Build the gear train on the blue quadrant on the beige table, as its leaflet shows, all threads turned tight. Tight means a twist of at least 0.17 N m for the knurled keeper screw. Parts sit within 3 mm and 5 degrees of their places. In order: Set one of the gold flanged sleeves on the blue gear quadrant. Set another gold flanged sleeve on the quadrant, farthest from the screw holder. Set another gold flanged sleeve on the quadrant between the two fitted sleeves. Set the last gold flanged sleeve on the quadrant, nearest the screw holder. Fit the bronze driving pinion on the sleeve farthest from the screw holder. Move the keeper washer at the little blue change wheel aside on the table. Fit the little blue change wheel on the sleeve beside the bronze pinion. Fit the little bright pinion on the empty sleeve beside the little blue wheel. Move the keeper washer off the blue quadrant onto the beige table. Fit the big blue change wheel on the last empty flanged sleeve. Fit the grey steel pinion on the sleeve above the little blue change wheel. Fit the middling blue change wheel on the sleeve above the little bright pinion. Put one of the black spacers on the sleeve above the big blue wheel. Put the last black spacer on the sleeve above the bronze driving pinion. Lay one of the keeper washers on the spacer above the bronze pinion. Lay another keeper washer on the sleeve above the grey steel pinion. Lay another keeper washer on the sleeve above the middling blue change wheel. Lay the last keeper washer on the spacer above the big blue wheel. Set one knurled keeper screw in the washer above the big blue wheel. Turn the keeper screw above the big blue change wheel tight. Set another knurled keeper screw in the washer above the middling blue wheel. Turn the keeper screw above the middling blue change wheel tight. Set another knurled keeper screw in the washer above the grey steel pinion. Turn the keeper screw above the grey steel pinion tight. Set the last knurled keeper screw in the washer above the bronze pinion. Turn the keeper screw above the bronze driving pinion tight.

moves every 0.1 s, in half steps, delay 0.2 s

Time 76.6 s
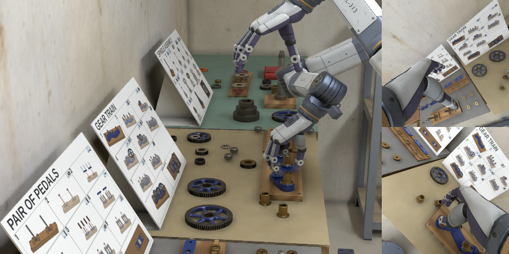C520 R555668613500600500401500483032t515523625i523571625m506571625r490540566l478539560e572633699 L536588559500600500599500487096t515512623i521394624m504394625r487393622l472396602e596588497

R490528457
R494524479
R498516494
R501508497
R500504500
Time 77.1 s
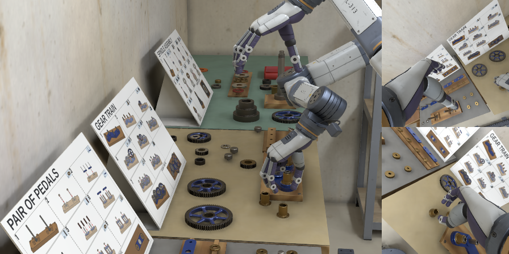C520 R551673598500600501401500484032t515523625i523571625m506571625r490540566l478539560e571634685 L536588559500600500599500487096t515512623i521394624m504394625r487393622l472396602e596588497

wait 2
R500500500
hold
R500502500
R500514500
R500530500
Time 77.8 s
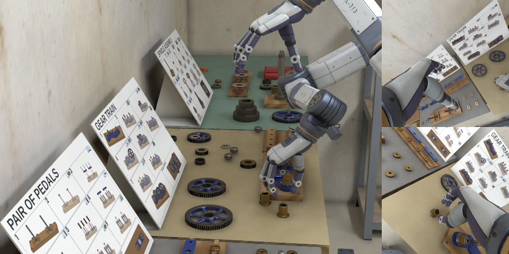C520 R551675597500600500401500483032t515523625i523571625m506571625r490540566l478539560e572635685 L536588559500600500599500487096t515512623i521394624m504394625r487393622l472396602e596588497

R500542500
R500544500
R500536500
R500526500
R500512500
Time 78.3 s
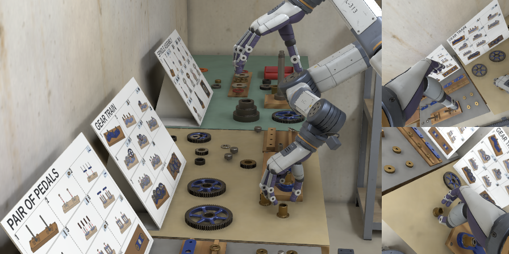C520 R551682597500600500401500483032t515523625i523571625m506571625r490540566l478539560e573638685 L536588559500600500599500487096t515512623i521394624m504394625r487393622l472396602e596588497

hold
hold
Rt500507500i500495500m500495500
Rt500513500i500488500m500489500
Ri500488500m501489500
Rt500505500i500495500m500495500
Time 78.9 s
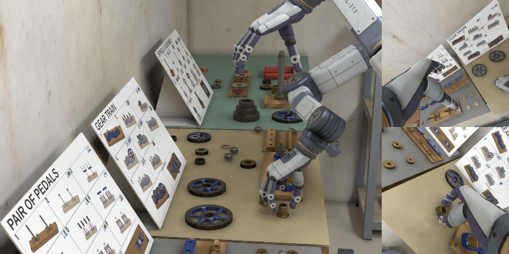C520 R551685597500600500401500483030t515525625i523570625m506570625r490540566l478539560e574640685 L536588559500600500599500487096t515512623i521394624m504394625r487393622l472396602e596588497

Rt501505498i500499499m500499499
Rt502515495i499496498m500496498r500501498l501500498
Rt503522492i498491497m500492496r500500497
Rt502521492i498489496m499490495r500500497l501500497
R500498500i498488496m499489495r500500497
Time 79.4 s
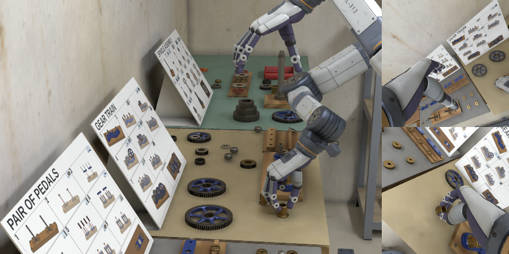C520 R552685597500600500401500483015t515533625i524563626m506563625r490540565l479539559e574640685 L536588559500600500599500487096t515512623i521394624m504394625r487393622l472396602e596588497

R500486500r500500497l500500498e494488500
R499468503r500500497l500500498e489480504
R499442515r500500497l500500498
R499426532
R502426561i498488496r500501497l500501498
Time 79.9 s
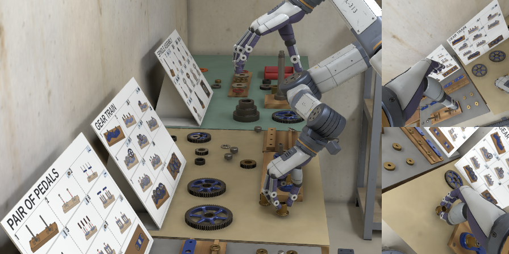C520 R552682597500600500401500483013t515534624i524562625m505562625r490540561l479539555e573638685 L536588559500600500599500487096t515512623i521394624m504394625r487393622l472396602e596588497

R502440585e492474580
R503454604e501476600
R502464608r499501499l500501498e510478605
R504472607e519482608
R503476604
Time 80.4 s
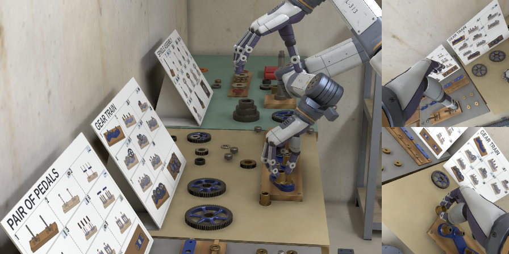C520 R552667613500600500401500483012t515534624i524562625m505561624r490541557l479540553e571632700 L536588559500600500599500487096t515512623i521394624m504394625r487393622l472396602e596588497

R503480588r500502499
R501484572
R501488549
R500494530
R500498513
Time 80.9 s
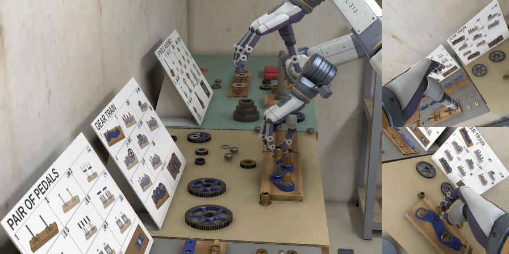C520 R553661636500600500401500483012t515534624i524562625m505561624r490543556l478541551e578628723 L536588559500600500599500487096t515512623i521394624m504394625r487393622l472396602e596588497

R500500506
hold
hold
R501512502
R501526504
